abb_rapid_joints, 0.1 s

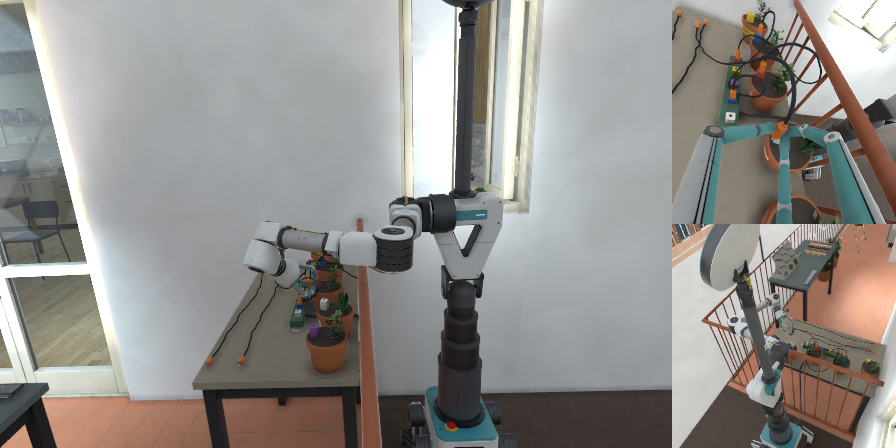R joints 95 7 87 108 36 94 -1, 129 -530 199, -69 38 -62, 48 88 2, 6, tips 0 -20 197, 3 2 199, -3 3 199. Torso joints 335. Base. Camera 1339 -369 746, -96 -6 -27, -4 100 -6
MoveAbsJ [94.7,7.2,86.5,108.2,35.6,94.3,-0.6], vmax, fine, tool0;
g_MoveTo 5.9;
Set_thumb [0.0,-19.7,196.9];
Set_index [3.1,2.2,199.3];
Set_middle [-3.5,2.9,199.3];
Set_torso [335.3];
Set_base [0.0,0.0,0.0];

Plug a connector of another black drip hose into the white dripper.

MoveAbsJ [92.3,4.2,88.3,112.4,33.9,93.9,2.1], vmax, fine, tool0;
g_MoveTo 45.1;
Set_thumb [0.0,6.0,187.8];
Set_index [-35.1,-19.6,175.2];
Set_middle [34.7,-20.0,175.2];
Set_base [0.2,0.0,0.0];
